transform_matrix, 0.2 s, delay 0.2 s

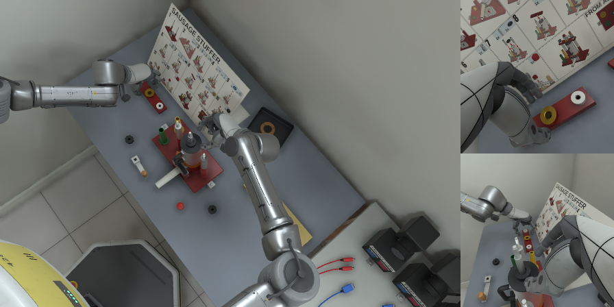R 619 55 262, -47 39 -79, 64 76 0, 24, tips 14 22 134, 17 79 135, 7 47 80, -10 44 71. L 680 380 58, 0 0 -100, -98 18 0, 52, tips 13 -16 134, 25 -85 135, 7 -85 135, -11 -43 72. Base. Camera 324 -217 1340, 27 15 -95, 65 -76 7
right matrix: -0.602 0.645 -0.472 0.619 0.510 0.765 0.394 0.055 0.615 -0.003 -0.789 0.262; gripper: 0.024; thumb: 0.014 0.022 0.134; index: 0.017 0.079 0.135; middle: 0.007 0.047 0.080; ring: -0.010 0.044 0.071
left matrix: -0.183 -0.983 0.000 0.680 -0.983 0.183 0.004 0.380 -0.004 0.001 -1.000 0.058; gripper: 0.052; thumb: 0.013 -0.016 0.134; index: 0.025 -0.085 0.135; middle: 0.007 -0.085 0.135; ring: -0.011 -0.043 0.072
base: 0.000 0.000 0.000

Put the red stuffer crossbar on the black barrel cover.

right matrix: -0.592 0.707 -0.386 0.597 0.596 0.707 0.381 0.029 0.542 -0.005 -0.840 0.289; gripper: 0.022; thumb: 0.014 0.024 0.135; index: 0.016 0.077 0.135; ring: -0.010 0.043 0.071
left matrix: -0.185 -0.983 -0.002 0.683 -0.983 0.185 0.001 0.379 -0.001 0.002 -1.000 0.025; gripper: 0.053; index: 0.025 -0.084 0.135
